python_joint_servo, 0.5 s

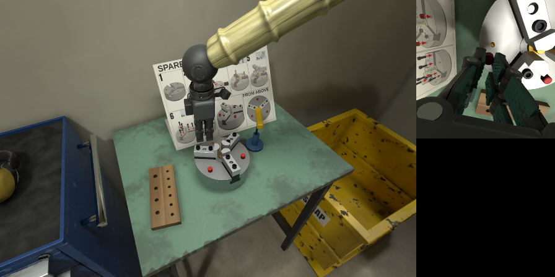R joints 124 34 42 108 -69 -58 -13, 722 -170 117, 2 1 -100, -93 36 -1, 12. Torso joints 654. Camera 297 52 582, 61 -34 -71, -52 -85 -4
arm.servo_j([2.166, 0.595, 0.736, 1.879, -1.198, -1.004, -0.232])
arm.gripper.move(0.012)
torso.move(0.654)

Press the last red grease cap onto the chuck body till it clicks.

arm.servo_j([2.161, 0.611, 0.717, 1.892, -1.215, -0.995, -0.227])
arm.gripper.move(0.000)
